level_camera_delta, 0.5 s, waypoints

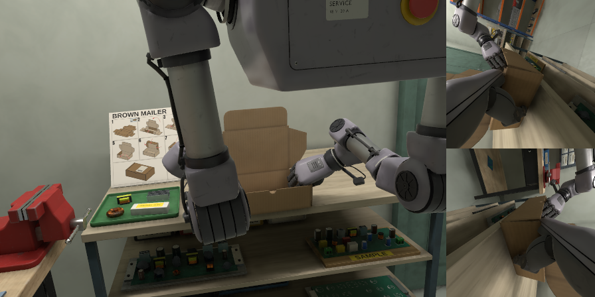R 206 395 942, -22 73 65, -95 -2 -30, 3, tips 15 37 124, 21 56 126, 5 55 126, -11 54 121, -29 53 109. L -19 393 901, 2 83 56, -100 5 -4, 4, tips 15 -41 121, 22 -60 124, 5 -60 123, -12 -59 120, -32 -64 109. Base. Camera 1268, -2 25 97, 100 8 0

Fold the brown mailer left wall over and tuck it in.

R501507497501499501497t506536481i498479490m500493497r500494497l500499500 L500498499504500500496t504473486i498520492m500509497r500503499l500501500 B500500500
